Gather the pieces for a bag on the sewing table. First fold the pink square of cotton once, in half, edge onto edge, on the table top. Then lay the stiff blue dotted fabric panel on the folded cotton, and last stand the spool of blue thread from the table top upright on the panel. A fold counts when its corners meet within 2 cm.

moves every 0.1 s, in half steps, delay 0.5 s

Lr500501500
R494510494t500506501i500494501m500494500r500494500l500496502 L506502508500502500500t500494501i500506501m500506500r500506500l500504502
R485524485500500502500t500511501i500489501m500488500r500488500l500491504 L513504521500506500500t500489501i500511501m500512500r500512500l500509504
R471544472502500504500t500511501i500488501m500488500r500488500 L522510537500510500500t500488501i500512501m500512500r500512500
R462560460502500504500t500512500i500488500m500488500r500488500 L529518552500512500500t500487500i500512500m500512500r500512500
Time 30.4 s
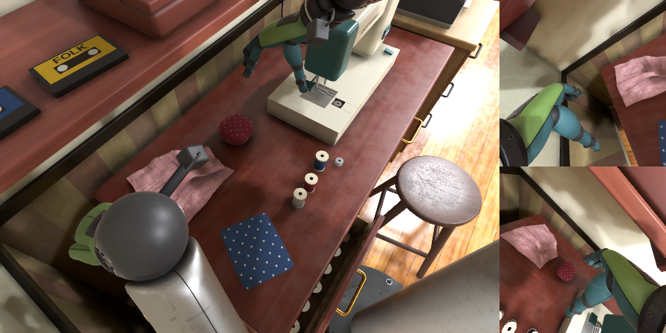C557 R511601367500600500410500544096t515488623i521606624m504606625r487607622l472604602e598571410 L454611288500600501590501457096t515512623i521394624m504394625r487393622l472396602e517612220

R456570454502500504500t500512500i500489500m500488500r500488500l501494503 L527534548500516500500t500488500i500511500m500512500r500512500l501506503
R454572453502500506500t500512500i500489500m500488500r500488500l501490503 L522554535500520500500t500488500i500511500m500512500r500512500l501510503
R452572457504500506500t500513500i500489500m500488500r500488500l501485502 L511568527500520500500t500487500i500511500m500512500r500512500l501512502
R452576467504500506500t500511500i500489500m500488500r500488500l500486501 L501570524500518500500t500495500i500502500m500501500r500505500l500509501
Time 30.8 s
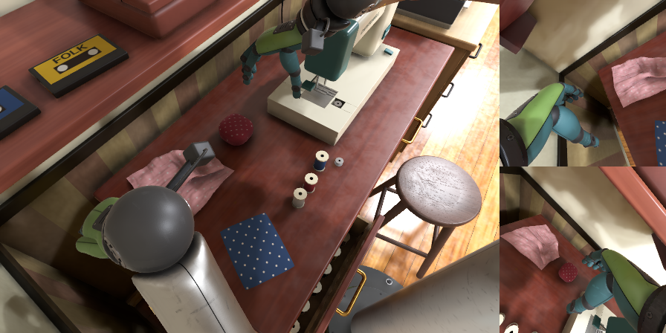C557 R510604365500600500410500544091t515494624i521599626m504600625r488600622l472600604e597572409 L456612290500600501589501455091t515506624i521401625m504400625r487400622l472400604e517613221

R451578479t500510500i500488500m500488500r500488500l500488500 L489566527500514498500t501481497i500509499m500504499r500504500l500507500
R449580489500500504500t500509500i500489500m500489500r500489500l500489500 L480564533500510498500t500499500i500504500m500504500r500503500l500503500
R446580501t500509500i500494500m500495500r500495500l500496500 L472558539502506500500t500497500i500504500m500503500l500504500
R447580509t500503500i500496500m500496500r500497500l500495500 L470556538502506502500t501484496i500511498m500508499
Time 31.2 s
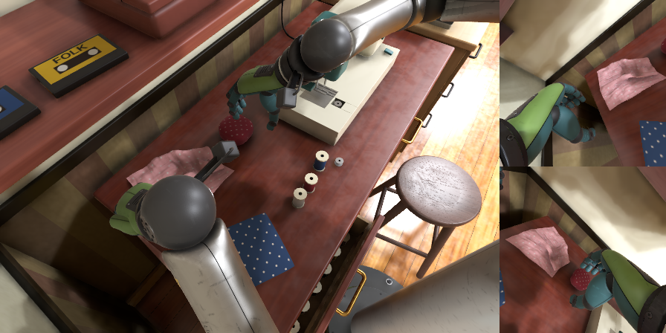C557 R501618356497600502410496544061t515509624i521584626m504585625r488585622l472591608e588580402 L461619299500600500583500444060t515491624i521416626m504415625r488415622l473409608e520615224

R455568512502500502500t500503500 L472548533t500502500i500499500m500501500
R465552510t501506498i500495499m500497499 L479536527500502500500i500497500
R480530507500500502500t500502500i500500499m500499500 L487520515500502500500t499512502i500494501m500498501
R492512504i500501500 L496508506
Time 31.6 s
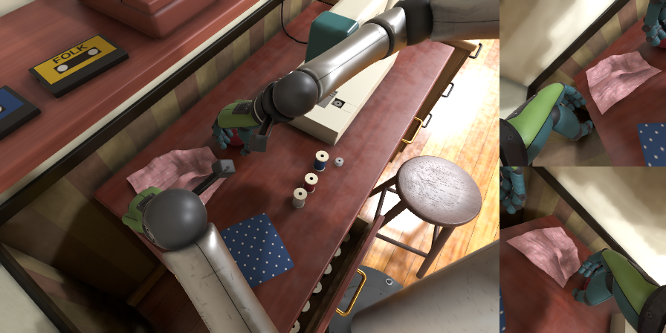C557 R490635351494600503410493543034t515521624i521570626m504570625r488570622l473573609e581588394 L459634306501600500577499436038t516476623i521425625m504422625r488422622l473420609e523617225

hold
Rm500501500
hold
hold
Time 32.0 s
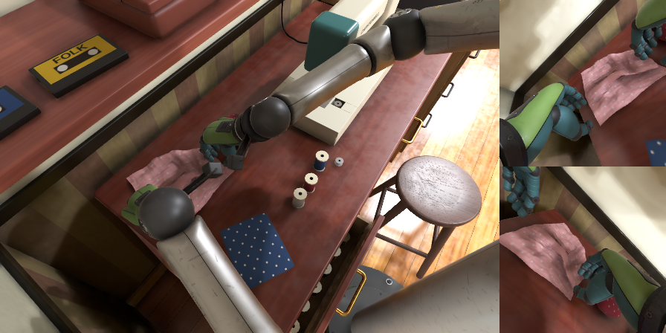C557 R480650353493600504410492543023t515527624i521565626m504566625r488567622l473569609e577592387 L454644313501600500574499433035t515476623i521427625m504425625r488424622l473422609e522616231

R500502500
R502514500500502500500
R504526500
R504530500500504502500
R504528500
R502518500500502500500
